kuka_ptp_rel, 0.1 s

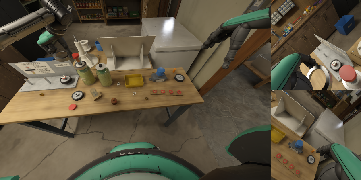R joints 23 72 20 135 78 -101 38, 376 -312 380, 0 0 -100, 100 0 0, 96, tips 15 -12 123, 21 106 124, 4 106 125, -13 107 122, -28 104 102. L joints 91 43 -77 85 44 -115 106, 578 324 286, 3 9 -100, -22 -97 -10, 68, tips 16 -5 125, 24 -88 125, 6 -88 125, -10 -42 56, -22 -42 51. Torso joints 272. Base. Camera 118 -8 557, 59 -7 -81, -10 -99 1

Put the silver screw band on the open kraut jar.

R: PTP_REL {A1 0.19, A2 0.12, A3 -0.05, A4 0.02, A5 0.14, A6 -0.02, A7 0.09}
L: PTP_REL {A1 2.91, A2 -3.97, A3 -4.21, A4 -3.04, A5 3.29, A6 0.23, A7 3.31}
L: GRIP(53.3)
